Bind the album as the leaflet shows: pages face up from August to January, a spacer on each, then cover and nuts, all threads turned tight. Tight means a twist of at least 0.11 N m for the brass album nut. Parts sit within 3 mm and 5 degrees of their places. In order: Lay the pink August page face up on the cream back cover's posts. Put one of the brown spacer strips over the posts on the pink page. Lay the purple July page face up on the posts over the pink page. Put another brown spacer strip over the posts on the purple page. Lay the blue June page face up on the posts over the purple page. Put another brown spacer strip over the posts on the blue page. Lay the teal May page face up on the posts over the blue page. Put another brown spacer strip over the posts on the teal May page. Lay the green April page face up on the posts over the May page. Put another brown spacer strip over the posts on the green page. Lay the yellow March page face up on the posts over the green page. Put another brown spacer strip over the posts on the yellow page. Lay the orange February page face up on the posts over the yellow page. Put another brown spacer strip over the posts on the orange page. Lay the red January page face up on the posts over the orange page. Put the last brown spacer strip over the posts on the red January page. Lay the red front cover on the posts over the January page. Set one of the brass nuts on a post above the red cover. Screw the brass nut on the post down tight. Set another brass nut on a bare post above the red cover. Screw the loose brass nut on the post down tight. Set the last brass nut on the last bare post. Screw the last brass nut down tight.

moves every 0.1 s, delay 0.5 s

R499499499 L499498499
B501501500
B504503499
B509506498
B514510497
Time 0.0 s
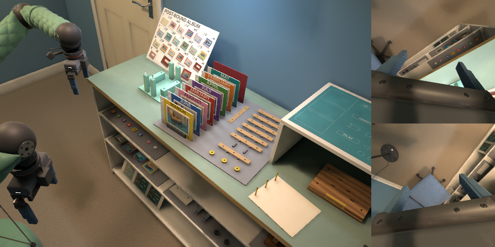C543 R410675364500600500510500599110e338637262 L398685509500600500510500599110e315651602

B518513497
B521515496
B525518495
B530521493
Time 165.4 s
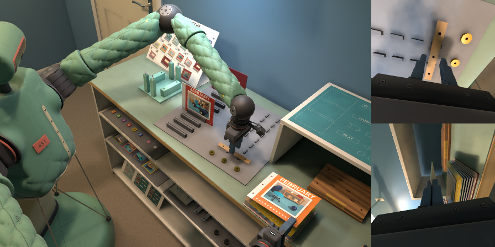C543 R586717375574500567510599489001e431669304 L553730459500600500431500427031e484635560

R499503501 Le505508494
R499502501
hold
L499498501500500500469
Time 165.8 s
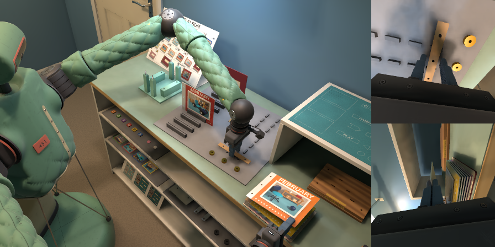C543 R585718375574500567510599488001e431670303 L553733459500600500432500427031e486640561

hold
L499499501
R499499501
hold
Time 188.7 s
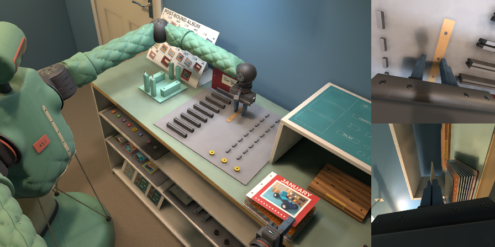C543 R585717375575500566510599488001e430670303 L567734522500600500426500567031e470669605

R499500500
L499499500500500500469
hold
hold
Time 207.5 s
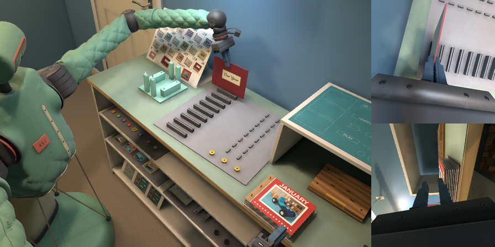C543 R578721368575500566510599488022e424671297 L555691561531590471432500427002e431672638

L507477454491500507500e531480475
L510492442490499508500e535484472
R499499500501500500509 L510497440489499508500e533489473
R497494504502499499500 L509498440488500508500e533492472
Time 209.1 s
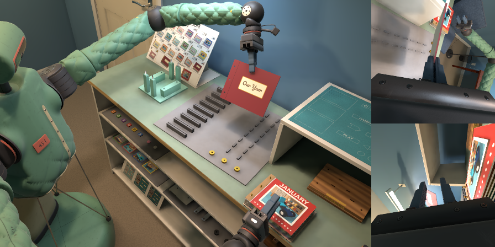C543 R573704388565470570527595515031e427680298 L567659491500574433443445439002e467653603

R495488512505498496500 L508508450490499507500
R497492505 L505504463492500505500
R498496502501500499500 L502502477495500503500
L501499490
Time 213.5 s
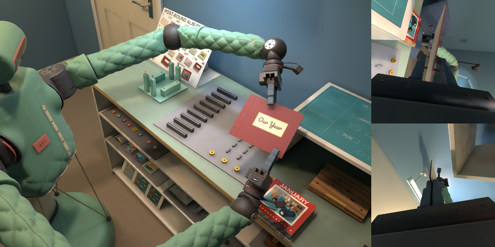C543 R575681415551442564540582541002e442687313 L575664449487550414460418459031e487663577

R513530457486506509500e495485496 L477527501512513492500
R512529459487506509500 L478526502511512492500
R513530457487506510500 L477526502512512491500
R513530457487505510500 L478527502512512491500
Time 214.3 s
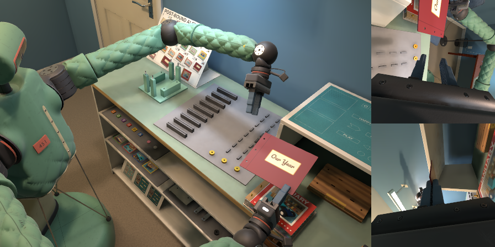C543 R583700390566472570527596513002e433677305 L561680456478573436432441456031e484660581

R501503494 L479525502512512491500e504496491
L479526502512512491500e504496491
R499499500 L480525502511512492500e504498491
L480525502511512492500
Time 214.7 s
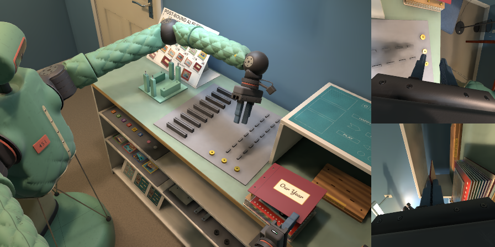C543 R587712373573494568514599493002e431670304 L552692457479585452418458461031e483659581

L480525502511512491500
L479525502511512491500
L481523502511512492500
L483520502510510493500
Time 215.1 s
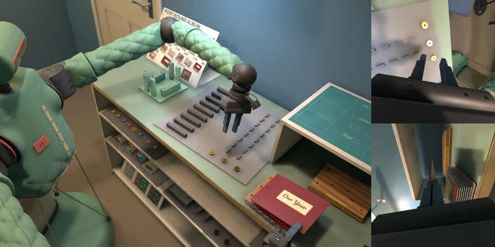C543 R589715369575500567511599489002e432668304 L543703458484594471408475471031e483656581

L487515501507508495500
L492509501504505497500
L496503501
hold
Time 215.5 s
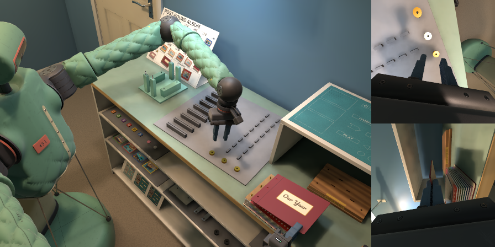C543 R589716369575500567511599489002e432668305 L535715459493599488402491485031e483655580

hold
hold
hold
hold
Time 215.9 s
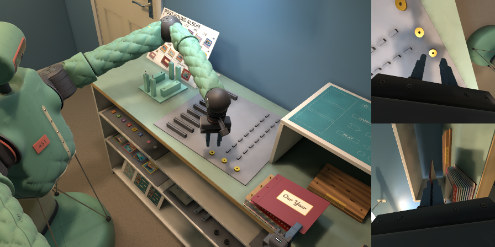C543 R589715369575500567511599489002e432668305 L530722460500600499400500497031e484654578

R499498502 L499499501
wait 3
R495499505 L500504501
R491500510 L500510501
R490501512 L500517501501500500500e506508493
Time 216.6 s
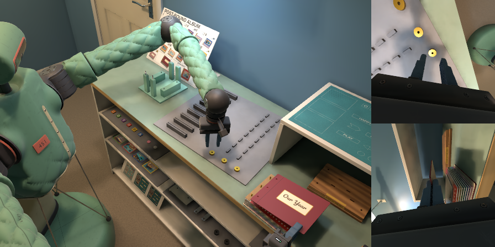C543 R589715369575500567511599489002e432668305 L530722460500600499400500497031e484654578

R490502511 L500521500e507509491
R494501507 L499519500
R497501503 L499514500
R499500501 L499507501
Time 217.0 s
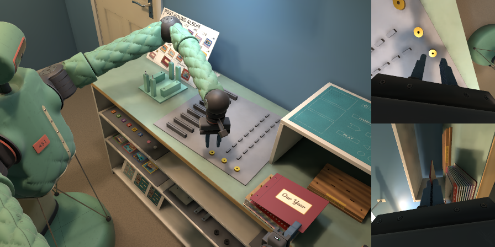C543 R588716370575500567511599489002e432668304 L530724460500600499400500497031e484655578

R499501500 L499503501
R499502500 L499501501
R499503500 L499501500
R499503501
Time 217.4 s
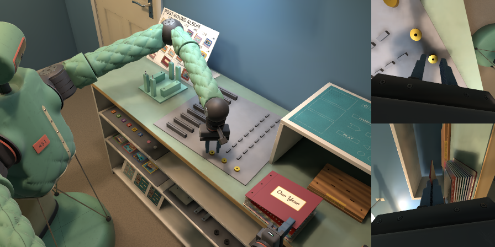C543 R585717374575500567511599489002e430670303 L530732460500600500400500497031e485657577

R499502501
hold
hold
L499498501500500500469
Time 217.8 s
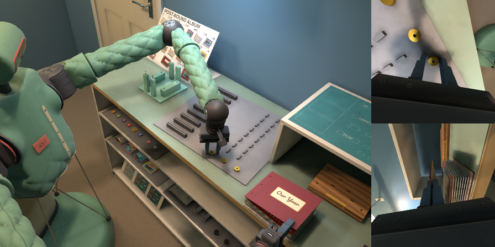C543 R585718374575500567511599489002e430671303 L531734460500600500400500497031e485658577

hold
L499499501
hold
hold
hold
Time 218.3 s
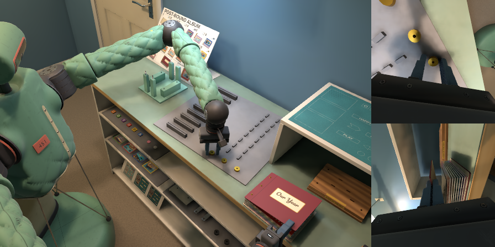C543 R585720374575500567511599489002e430672303 L530734460500600500400500497031e486659577

R499500500501500501500 L499493500
R499502500502500502500 L500486500
R499503500503500502500 L506475496500503499500
R499503501503500502520 L513470490500506499500
L524477480500511500500e513496469
R499500500 L534489473500516500500e518502459
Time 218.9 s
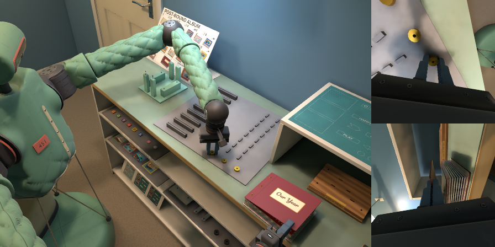C543 R585720374575500567511599489002e430672303 L530734460500600500400500497021e486659577

L540494468500518500500e520507453
R498499500 L541495468499518500500e520510451
R496497499 L540494469499518499500
R493497496 L540494469500519499500
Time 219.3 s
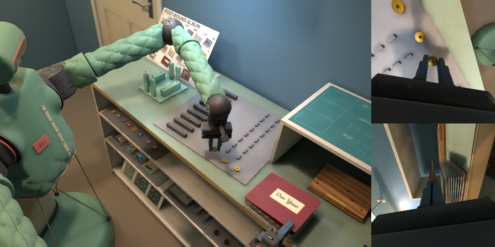C543 R585721374575499567508599492008e431672303 L533726458501600500400501501021e486656575

R490498493 L539495469500518499500
R490498492 L540495468499518499500
R491498493 L541495469499519499500
R492498496 L540496470500518499500
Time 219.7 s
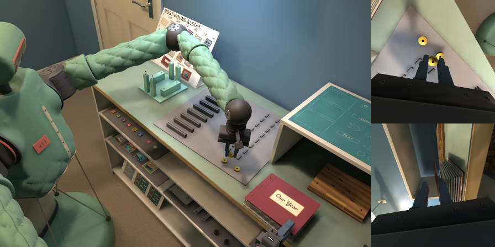C543 R585722373574499567507599493022e431673303 L549723445499600500403499525021e492656558

R495498498 L537497472500517499500
R497497499500500500504 L533499475500516499500
L525502483500511499500
L515502490500507499500
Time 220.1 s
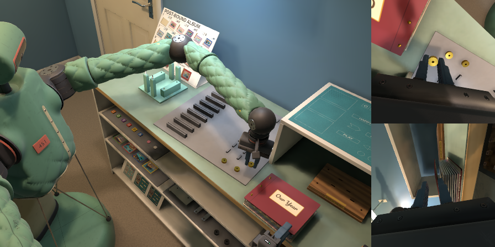C543 R582722371575499567507599493022e428672300 L566721431499600500413499550021e497659539

L506501496
L501499500
hold
hold
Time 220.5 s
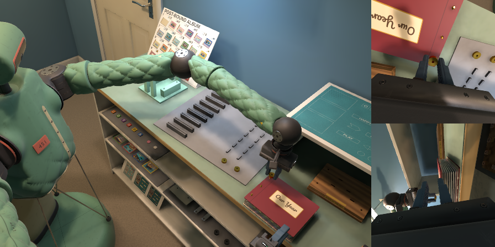C543 R580722369575499567507599493026e426672299 L581720419499600500428499570021e499664517

hold
hold
hold
hold
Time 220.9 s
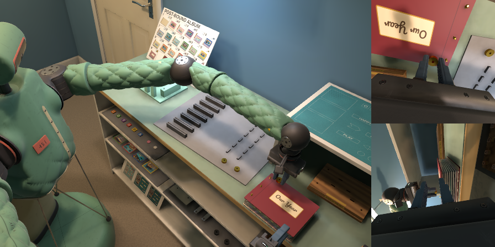C543 R580722369574499567507599493026e426671299 L585721415500600500433500574021e499665510

R500498502 L499498503
hold
R499498502 L499498502
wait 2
L495498505
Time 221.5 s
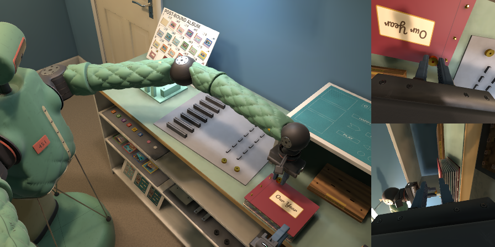C543 R580722369575499567507599493026e426672299 L585721415500600500433500574021e499665510

L492499508
L490500511
L488501511e500504507
L489500511e499502507
L490499509
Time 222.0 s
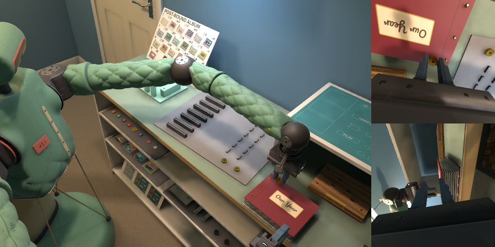C543 R580722369575499567507599493026e426672299 L585721416500600500433500574021e499665510

L494500506
hold
L499501501
L499502501
